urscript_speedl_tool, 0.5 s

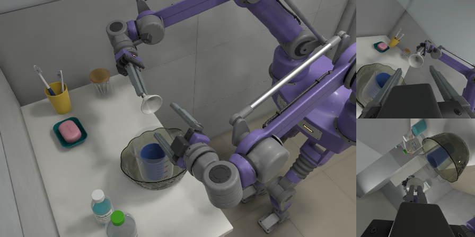R -101 594 638, 35 18 -92, 56 74 37, 9. L -27 574 509, -47 21 86, 47 -76 45, 76. Camera 827, 0 74 67, 100 0 0

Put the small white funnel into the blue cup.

speedl(in_tool([-0.021, 0.001, 0.081, 0.31, -0.19, 0.17]), a=5) # right
rq_move(255) # right
speedl(in_tool([0.000, 0.000, 0.000, 0.00, 0.00, 0.00]), a=5) # left
rq_move(12) # left
